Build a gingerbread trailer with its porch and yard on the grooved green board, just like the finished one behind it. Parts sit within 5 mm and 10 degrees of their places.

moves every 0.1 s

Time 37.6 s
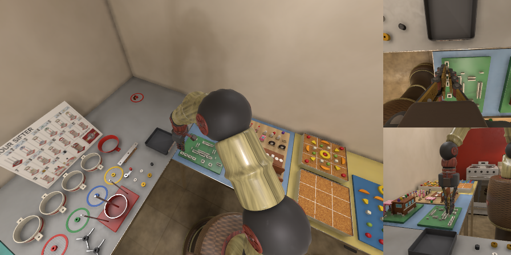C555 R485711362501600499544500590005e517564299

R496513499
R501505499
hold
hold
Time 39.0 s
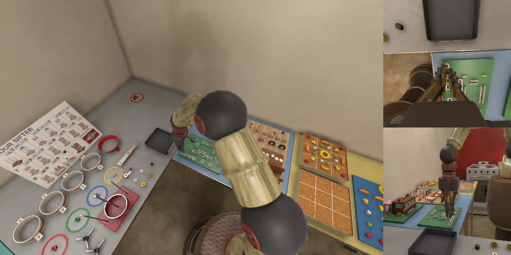C555 R484716362500600500544500590005e515566300

R502507498500501500500
R502507498
hold
R501500498500500500500
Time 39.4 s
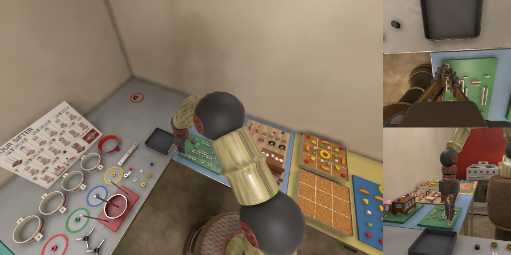C555 R485719361500600499545501589005e515568302

hold
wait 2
R501500500
R501503500
R501504499
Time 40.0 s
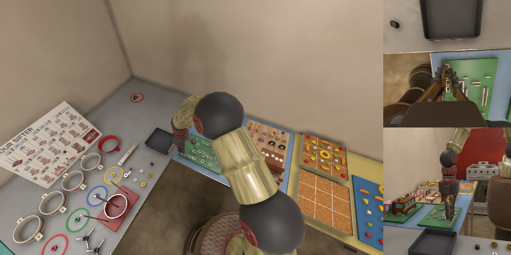C555 R485720361500600499545501589005e515569302

R500504499
R500504499
R501505498
R501503499
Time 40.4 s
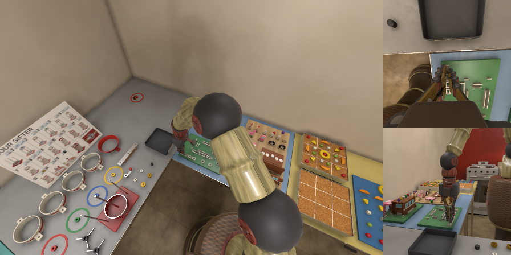C555 R484723361500600499545501589005e514570303

hold
hold
R501499499500500500510
hold
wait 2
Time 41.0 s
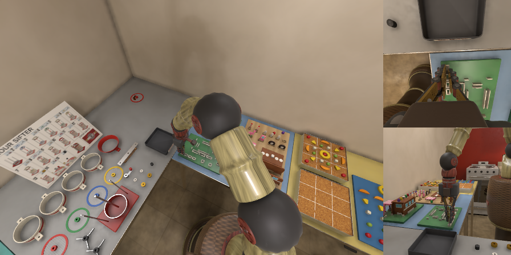C555 R484723362500600499545501589005e514571304

hold
hold
hold
hold
hold
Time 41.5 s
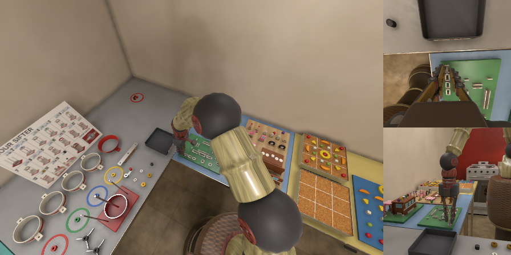C555 R485723361500600499545501589016e514571303

R501490499500500500504
R502480499
R507470500
R515467501
